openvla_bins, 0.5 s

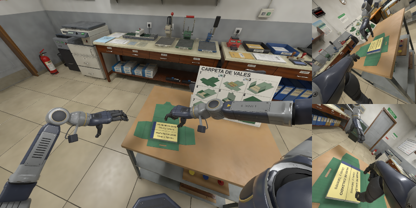R 91 101 626, -26 60 76, -88 -47 7, 41, tips 15 9 124, 15 85 125, 6 44 74, -10 40 66, -21 39 60. L -222 129 595, 21 61 76, -86 49 -15, 96, tips 15 36 107, 21 -130 107, 4 -130 109, -13 -131 105, -31 -125 83. Base. Camera 586, 0 -71 -70

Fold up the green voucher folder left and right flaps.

133 124 132 125 106 96 108 128 128 128 128 128 128 128 128 128 128 128 128 128 128 128 128 128 128 128 128 128 255 128 128 128 128 128 128 128 128 128 128 128 128 128 128 128 128 128 128
